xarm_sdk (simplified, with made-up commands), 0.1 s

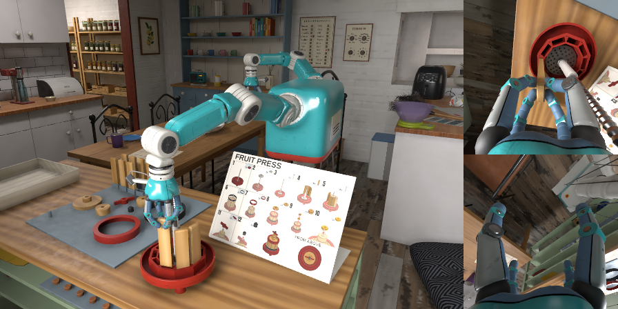R 393 -281 318, 0 0 -100, 0 100 0, 126, tips 0 -73 123, 72 0 123, 0 72 123, -72 0 123. L 126 864 192, 2 1 -100, 84 -55 1, 15, tips 0 14 122, 13 0 122, 0 -14 122, -14 0 122. Base. Camera -384 1484 632, 43 -85 -31, -89 -45 0
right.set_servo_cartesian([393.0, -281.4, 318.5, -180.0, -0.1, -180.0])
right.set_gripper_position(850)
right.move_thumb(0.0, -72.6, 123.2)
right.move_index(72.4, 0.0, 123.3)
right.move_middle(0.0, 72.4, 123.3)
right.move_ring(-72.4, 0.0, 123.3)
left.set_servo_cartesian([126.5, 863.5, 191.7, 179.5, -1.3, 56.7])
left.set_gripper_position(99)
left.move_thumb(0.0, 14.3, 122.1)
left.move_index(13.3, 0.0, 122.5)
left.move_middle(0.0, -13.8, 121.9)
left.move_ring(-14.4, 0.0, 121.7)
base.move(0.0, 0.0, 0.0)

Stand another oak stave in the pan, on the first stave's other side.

right.set_servo_cartesian([393.4, -281.3, 318.3, -180.0, 0.0, -180.0])
left.set_servo_cartesian([126.3, 862.9, 180.6, 179.5, -1.2, 56.7])
left.set_gripper_position(4)
left.move_thumb(0.0, -0.7, 113.1)
left.move_index(-5.7, 4.0, 111.4)
left.move_middle(-1.0, 4.4, 110.2)
left.move_ring(5.4, 4.0, 108.9)
base.move(-0.2, 0.0, 0.0)
